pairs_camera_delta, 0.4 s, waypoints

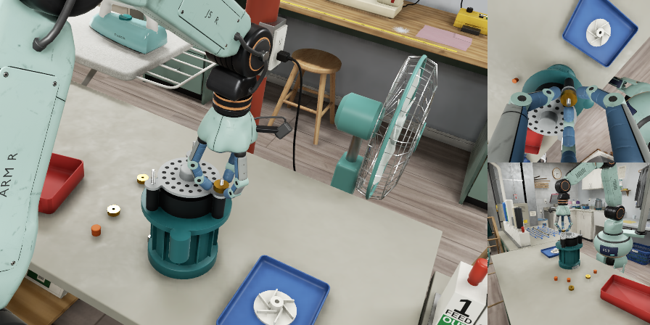R -38 35 838, -12 80 58, -43 49 -76, 30, tips 0 -23 146, 19 11 146, -20 12 146. Base. Camera 733, 13 -81 -58

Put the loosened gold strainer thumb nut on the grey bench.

position x=+0 y=+0 z=+0 rotation rx=+0.6 ry=-3.8 rz=-2.7 grip=-9 thumb thumb_x=+0 thumb_y=+6 thumb_z=+0 index index_x=-2 index_y=-1 index_z=+0 middle middle_x=+5 middle_y=-3 middle_z=+0 | base forward=-1 left=+0 turn_left=+0.0
